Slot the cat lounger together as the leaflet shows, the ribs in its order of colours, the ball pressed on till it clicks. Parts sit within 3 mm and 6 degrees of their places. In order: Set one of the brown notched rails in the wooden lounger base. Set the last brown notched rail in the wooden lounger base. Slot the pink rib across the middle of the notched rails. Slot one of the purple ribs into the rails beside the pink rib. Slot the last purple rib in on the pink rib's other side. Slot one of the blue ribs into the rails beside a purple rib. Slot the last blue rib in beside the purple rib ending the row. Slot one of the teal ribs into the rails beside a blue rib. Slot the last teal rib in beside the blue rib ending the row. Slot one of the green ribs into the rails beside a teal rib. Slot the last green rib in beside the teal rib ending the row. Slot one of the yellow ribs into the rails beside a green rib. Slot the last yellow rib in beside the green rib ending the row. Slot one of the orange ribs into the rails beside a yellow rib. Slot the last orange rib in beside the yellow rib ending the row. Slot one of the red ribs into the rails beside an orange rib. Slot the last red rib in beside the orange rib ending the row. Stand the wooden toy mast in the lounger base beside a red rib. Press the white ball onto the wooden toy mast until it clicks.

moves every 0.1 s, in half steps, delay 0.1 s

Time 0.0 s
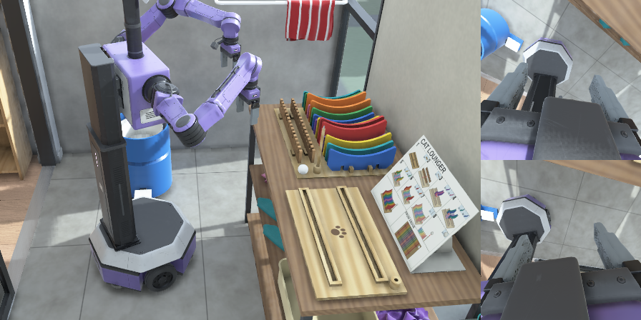C536 R514750666500600500550500413094e464729607 L496748760500600500550500413094e425692806

hold
R500496500 L500496500
R500488500e500488500 L500488500e500488500
R500474500e500472500 L500474500e500472500
R500458500e498456499 L498458499e500458500
R497446501e502452501 L498446499e498450499
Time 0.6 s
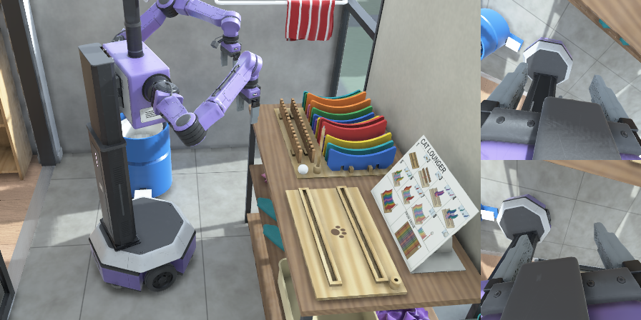C536 R514748666500600500550500413094e465727607 L496746760500600500550500413094e425690806

R497438501e504450501 L498438499e499448497
R500442500e504450501 L500442500e499448497
R500448500e502450501 L500450500e500450500
R500448500e502450501 L499450502e500450500
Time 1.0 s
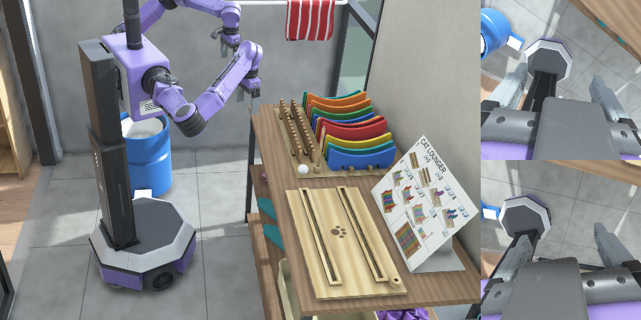C536 R514738666500600500550500413094e465718607 L495735760500600500550500413094e425681806

R500450500e500452500 L499452502e500450500
R500452500e500452500 L499450502e500452500
R499452502e500452500 L500452500e500452500
R499452502e500450500 L500452500e500452500
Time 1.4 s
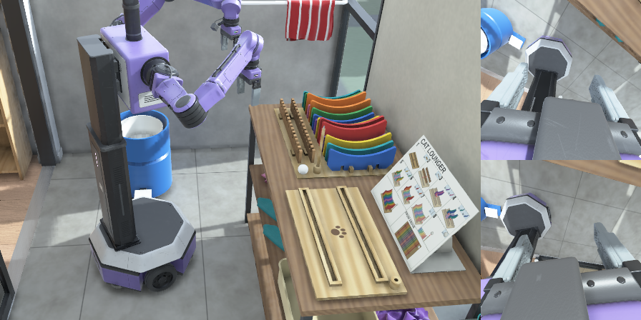C536 R514729666500600500550500413094e465709607 L495727760500600500550500413094e425672806

R500452500e500452500 L500452500e500452500
R500454500e498454499 L500454500e500454500
R500454500e500454500 L500454500e500454500
R500454500e500454500 L500454500e500454500
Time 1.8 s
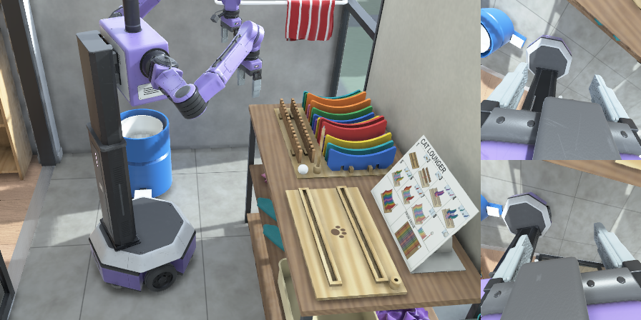C536 R514720666500600500550500413094e465700607 L495718760500600500550500413094e425663806

R500454500e500454500 L500454500e500454500
R500458500e498454499 L500458500e501456503
R499468502e494456498 L500468500e503458503
R500482500 L500482500
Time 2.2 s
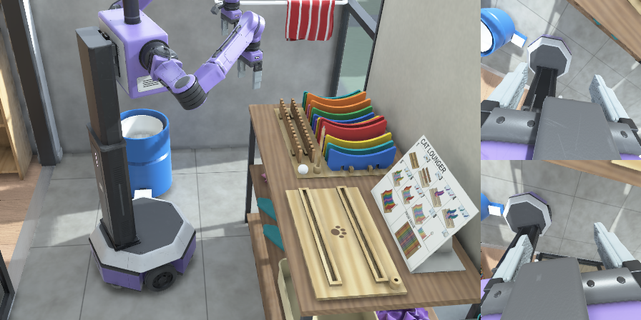C536 R514712666500600500550500413094e465692607 L496710760500600500550500413094e425655806

hold
R498498499
hold
hold
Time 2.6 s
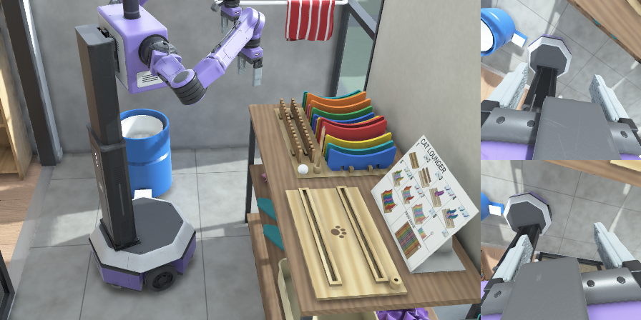C536 R514710666500600500550500413094e464689607 L496708760500600500550500413094e425652806

hold
B500500499
B500500495
B500500488
B500500480
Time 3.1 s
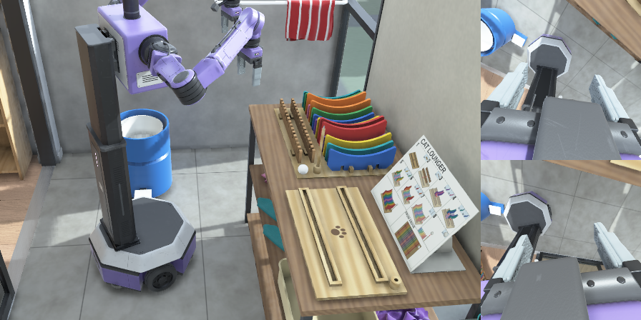C536 R513709665500600500550500413094e464689606 L496707760500600500550500413094e426652806

B500500472
B500500464
R499500497 B500500457
B500500451
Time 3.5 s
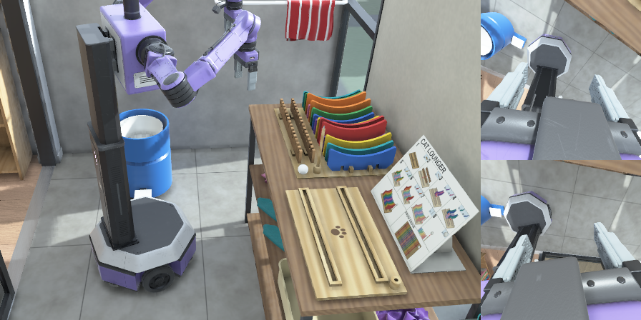C536 R509709656500600500543500410094e455689601 L499707751500600500543500410094e432652803

B500500445
L499498497 B500500440
R499498497 B500500434
B500500429
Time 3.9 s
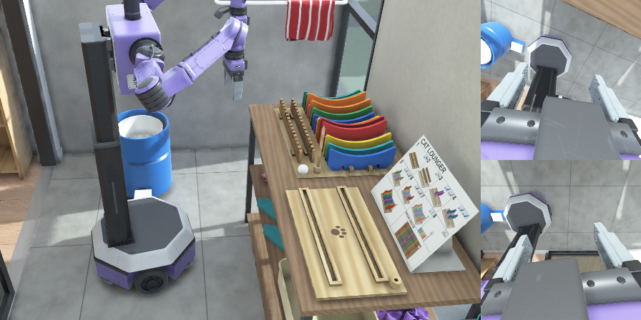C536 R498710637500600500528500404094e436689592 L503707734500600500528500404094e446652795

B500500425
R498500499 B500500422
L500500500 B500500419
B500500417
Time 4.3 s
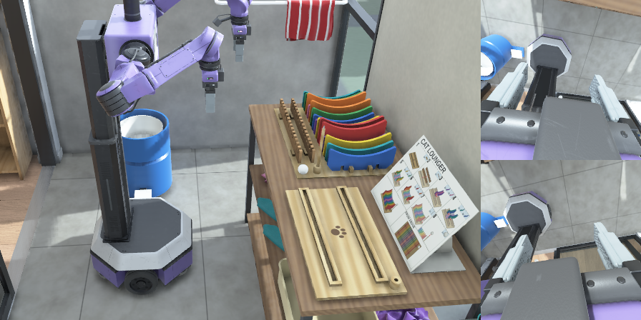C536 R478709615500600500506500400094e407688585 L503707708500600500506500400094e461652781

B500500415
B500500414
B500500414
B500500415
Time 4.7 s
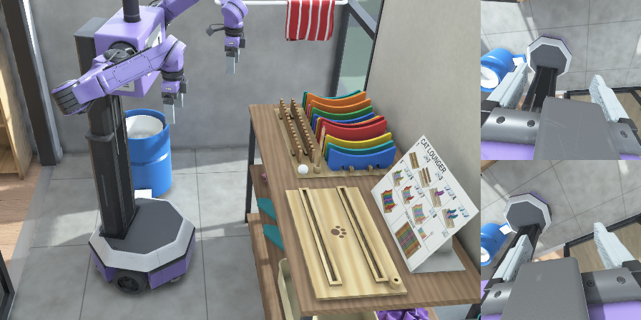C536 R449710597500600500481500402094e373688585 L498707680500600500481500402094e475652761

B500500416
B500500418
B500500421
B500500424
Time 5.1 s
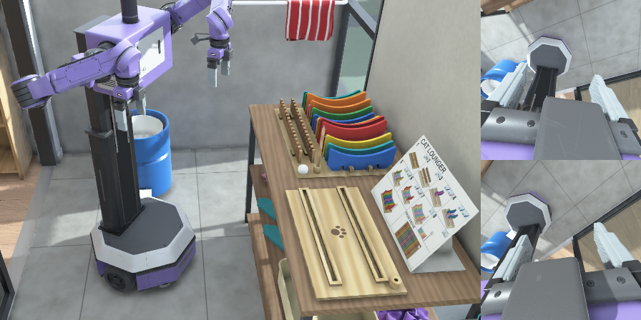C536 R418710585500600500458500409094e341688593 L485707654500600500458500409094e483652738

B500500428
B500500433
B500500439
L501500503 B500500445
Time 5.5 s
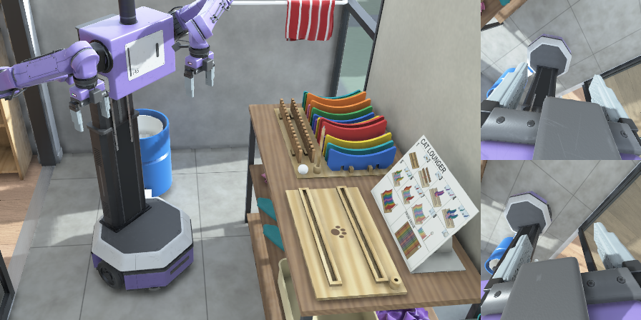C536 R389710582500600500439500421094e315688606 L469707635500600500439500421094e485652718

B500500451
B500500457
R504500501 B500500464
B500500471
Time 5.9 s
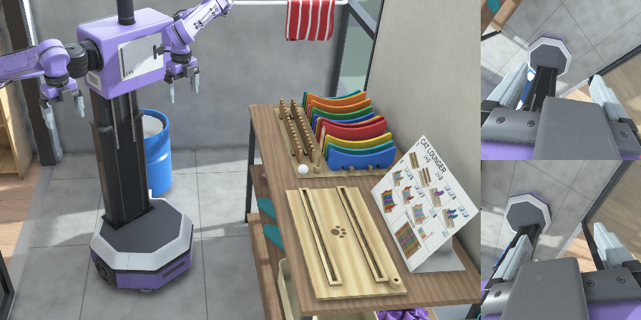C536 R368709584500600500428500431094e300688618 L456707624500600500428500430094e484652704

B500500479
L504500501 B500500487
B500500494
B504500499
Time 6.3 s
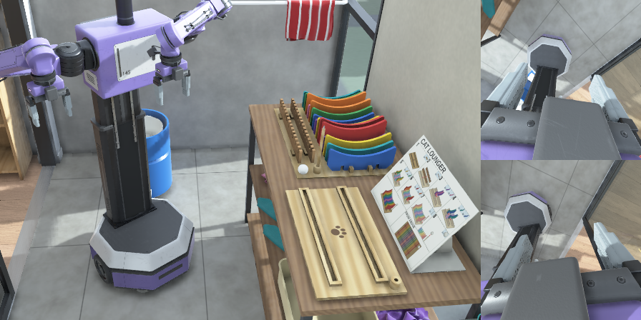C536 R360710586500600500423500436094e293689624 L450707620500600500424500436094e483652697

L501500503 B512500500
R503500497 B522500500
B531500500
B539500501
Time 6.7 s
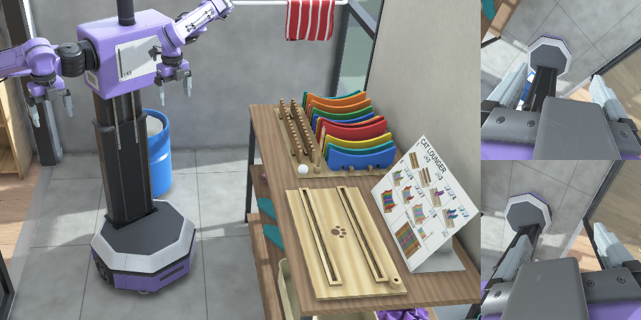C536 R362709583501600499423500436094e296689621 L452707618500600500423500436094e486652694

B547500501
B554500500
L503500499 B560500500
B565500500
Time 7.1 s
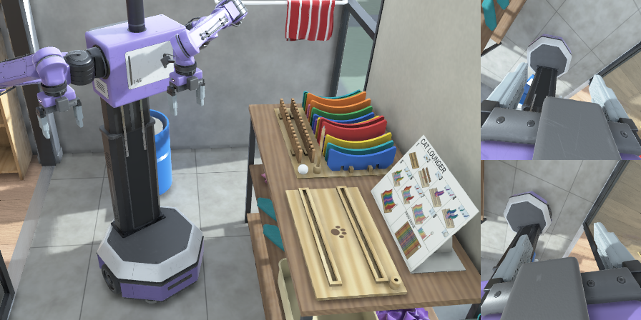C536 R375709568500600500423500436094e308689606 L465707602500600500423500436094e498652679

B568500500
B570500500
B571500500
B571500500
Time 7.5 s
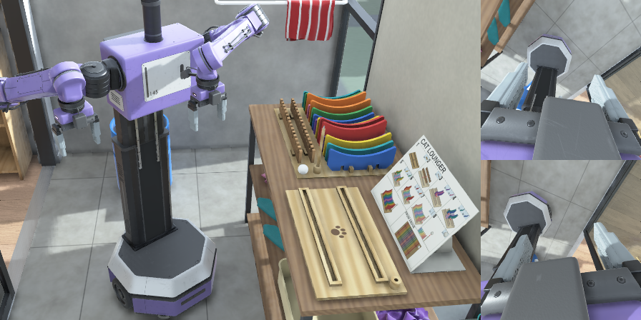C536 R393710545500600500423500436094e327689584 L484707580500600500423500436094e517652657

B569500499
B566500499
B561500500
B556500500
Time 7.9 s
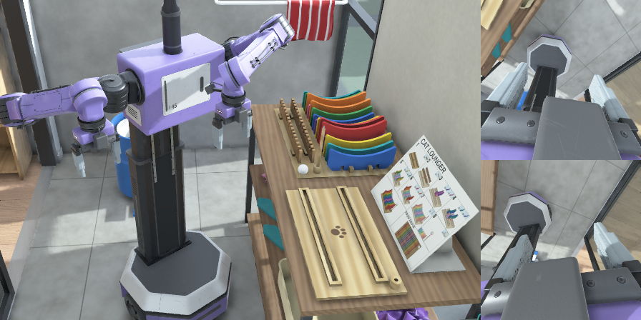C536 R412710523500600500423500436094e346689561 L502707557500600500423500436094e536652634

B549500500
B542500500
B534500500
B525500500
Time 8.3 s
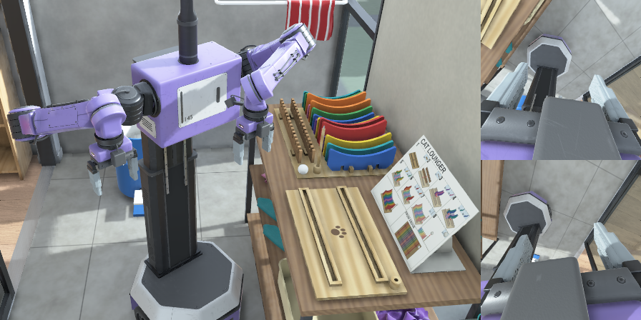C536 R426710506500600500423500436094e359689545 L516708540500600500423500436094e549652618

B516500500
B507500501
B501500508
B499500521
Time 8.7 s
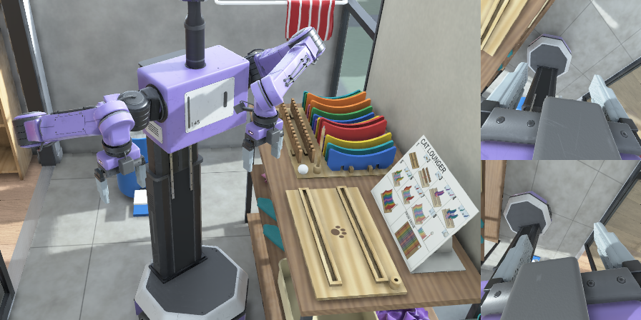C536 R431710500500600500423500436094e364689539 L522708534500600500423500436094e554652612

R501498504 L501498504 B499500537
R508500501 B500500551
B500500561
B500500569
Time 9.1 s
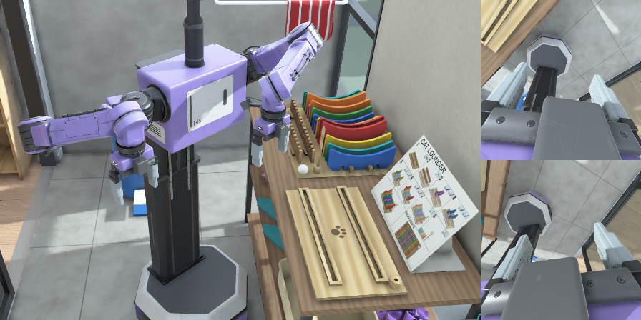C536 R443709499501600500430500429094e374689530 L529707542500600500430500429094e556652621

R502498501 L501500503 B500500573
B500500574
B500500571
B500500565
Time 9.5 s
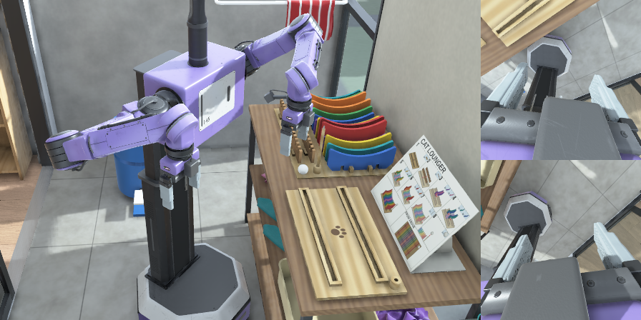C536 R472709498500600500446500416094e397689514 L548707558500600500446500416094e556652642

B500500556
B500500544
R496500501 B500500530
L496498499 B500500514
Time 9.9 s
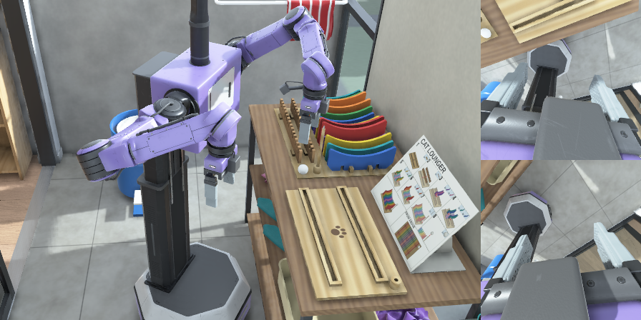C536 R496709502500600500461500408094e418689505 L559707574500600500461500408094e553652658

R494500498
L497500497
L499500497
hold
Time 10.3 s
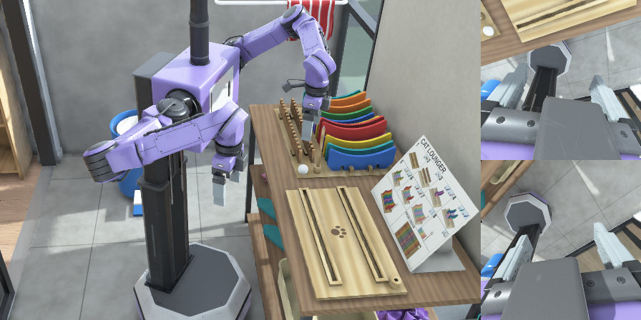C536 R498709503500600500464500407094e421689504 L560707576500600500464500407094e552652660

hold
hold
hold
hold
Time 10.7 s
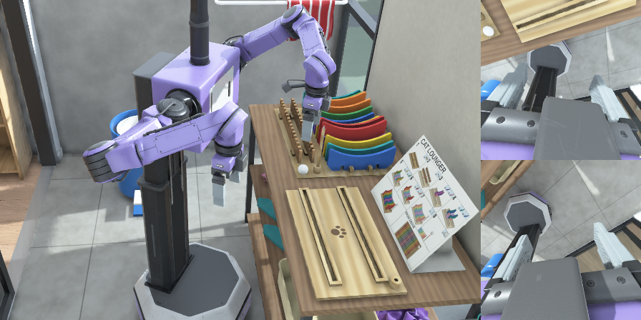C536 R498709503500600500464500407094e421689504 L560707576500600500464500407094e552652660

hold
L503500499498500499500
L508502496496500499500
L514504490491500497500
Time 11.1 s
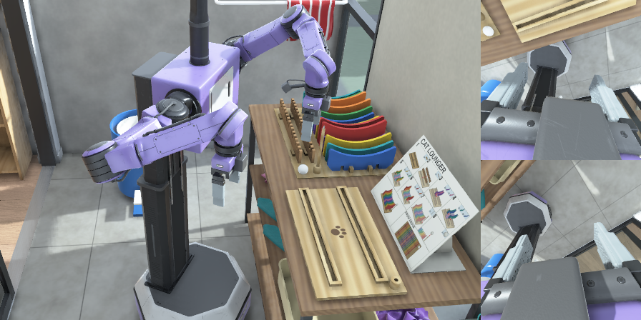C536 R498709503500600500464500407094e421689504 L560707576500600500464500407094e552652660

L521504482487500495500
L530504477482500491500
L536504470476500489500
L543504464470500489500
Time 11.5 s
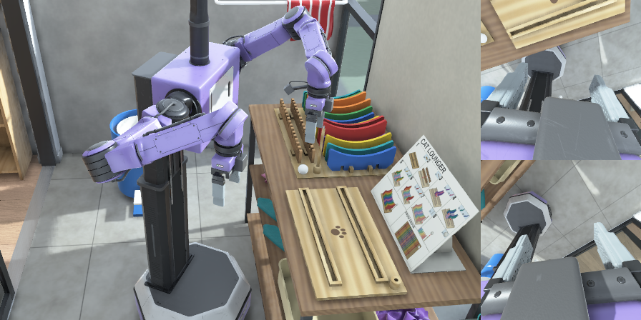C536 R498709503500600500464500407094e421689504 L564708573503600493464494407094e554653661

L547502457465500490500e520518520
L551496452462500488500e520518522
L554492449456500486500e522520527
L556484446450500486500e525526532
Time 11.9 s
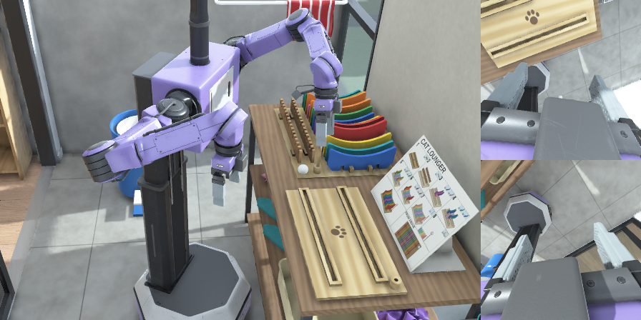C536 R498709503500600500464500407094e421688504 L572708566510596473463478410094e557656664

L556476444445500487500e526530535
L556466444441500487500e528534535
L555454447436500488500e528538540
L551444452433502491500e528540542
